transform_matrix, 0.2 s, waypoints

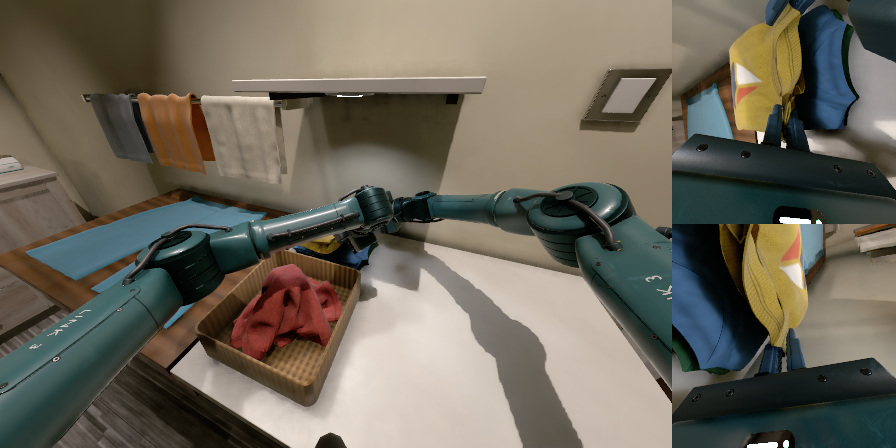R 726 -84 82, 51 74 -43, 20 39 90, 8. L 604 -25 92, 64 24 -73, -56 -50 -65, 8. Base. Head -1 31. Camera 119 -2 427, 85 -2 -52, -2 -100 0
right matrix: -0.835 0.200 0.512 0.726 0.548 0.388 0.741 -0.084 -0.051 0.900 -0.433 0.082; gripper: 0.008
left matrix: 0.523 -0.565 0.638 0.604 -0.831 -0.504 0.235 -0.025 0.189 -0.654 -0.733 0.092; gripper: 0.008
base: 0.000 0.000 0.000
head: -0.020 0.548

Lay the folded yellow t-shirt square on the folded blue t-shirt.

right matrix: -0.841 0.205 0.502 0.721 0.538 0.428 0.726 -0.093 -0.066 0.880 -0.470 0.072; gripper: 0.005
left matrix: 0.545 -0.578 0.608 0.601 -0.813 -0.541 0.214 -0.035 0.205 -0.611 -0.765 0.082; gripper: 0.005
